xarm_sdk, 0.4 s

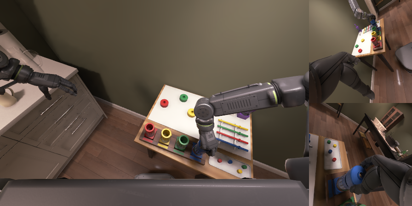R 279 -231 1006, 0 0 -100, -94 -34 0, 52, tips 13 7 105, 21 71 105, 6 71 105, -9 36 47, -19 36 43. L 437 391 1168, 0 1 -100, -26 97 1, 81, tips 13 10 103, 18 -89 104, 3 -90 105, -11 -90 102, -24 -88 86. Base. Head 0 55. Camera 126 1 1561, 57 0 -82, 0 -100 0
right.set_servo_cartesian([278.9, -230.6, 1006.4, -179.9, 0.1, -69.9])
right.set_gripper_position(543)
right.move_thumb(13.1, 6.9, 104.8)
right.move_index(20.6, 70.7, 105.5)
right.move_middle(5.7, 71.3, 105.2)
right.move_ring(-9.0, 36.0, 46.8)
right.move_little(-18.5, 35.6, 42.7)
left.set_servo_cartesian([437.2, 391.3, 1167.6, 179.6, 0.2, -164.8])
left.set_gripper_position(850)
left.move_thumb(12.7, 10.4, 103.3)
left.move_index(17.7, -89.1, 104.2)
left.move_middle(3.4, -89.6, 105.2)
left.move_ring(-10.5, -90.1, 102.1)
left.move_little(-23.7, -87.9, 85.7)
base.move(0.0, 0.0, 0.0)
head.move(0.0, 55.0)

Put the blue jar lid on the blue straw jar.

right.set_servo_cartesian([278.9, -230.9, 1001.7, -179.9, 0.1, -69.9])
right.set_gripper_position(385)
right.move_thumb(16.2, 45.0, 94.7)
right.move_index(18.3, 50.2, 102.3)
right.move_middle(5.2, 50.6, 100.1)
right.move_ring(-9.2, 36.2, 46.6)
right.move_little(-18.2, 35.6, 42.6)
left.set_servo_cartesian([437.0, 391.2, 1167.7, 179.5, 0.2, -164.8])
